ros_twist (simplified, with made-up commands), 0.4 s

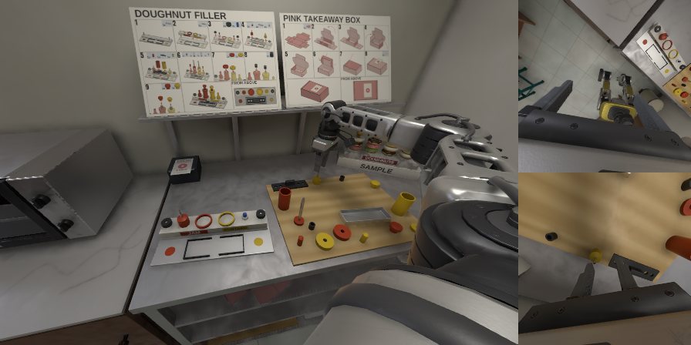R 406 -579 114, 0 0 -100, -15 99 1, 38. L 330 200 468, 0 0 -100, 0 -100 0, 110. Base. Head -38 36. Camera 109 -53 487, 64 -49 -59, -61 -79 0

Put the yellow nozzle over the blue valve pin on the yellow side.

right_twist: {linear: {x: 0.027, y: -0.048, z: -0.039}, angular: {x: 0.00, y: -0.02, z: 0.16}}
right_gripper: {position: 0.038}
left_twist: {linear: {x: 0.000, y: 0.000, z: 0.000}, angular: {x: 0.00, y: 0.00, z: 0.00}}
left_gripper: {position: 0.110}
cmd_vel: {linear: {x: 0.000, y: 0.000}, angular: {z: 0.000}}
head: {pan: 0.00, tilt: 0.00}
